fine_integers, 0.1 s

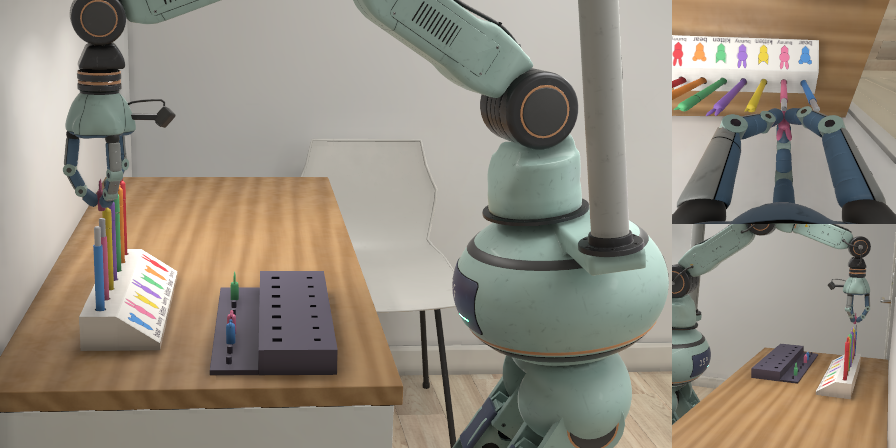R 612 110 205, 1 1 -100, 49 87 1, 5, tips 0 -10 145, 8 5 146, -11 6 146. Base. Camera 414 1594 558, -9 -96 -26, -100 9 2
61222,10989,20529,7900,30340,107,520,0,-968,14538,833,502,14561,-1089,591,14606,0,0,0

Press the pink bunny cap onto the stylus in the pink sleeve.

61079,10981,20037,7703,30388,69,0,0,-24,13964,-462,80,13857,447,-236,13670,-3,-5,0
